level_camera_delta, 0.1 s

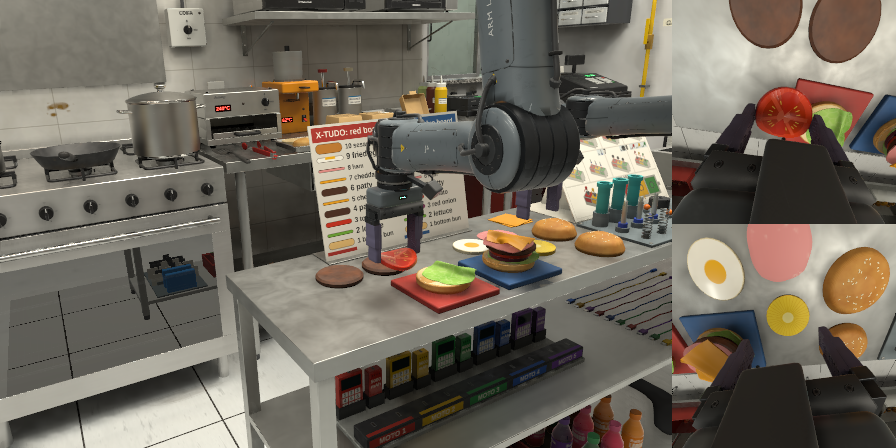R 440 346 1150, -1 100 -1, 83 1 56, 94. L 98 353 939, 0 100 0, 87 0 50, 79. Base. Camera 1246, -1 30 95, 100 3 0

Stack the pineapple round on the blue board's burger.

R505532507501506499500 L500500500500500500499 B500500500
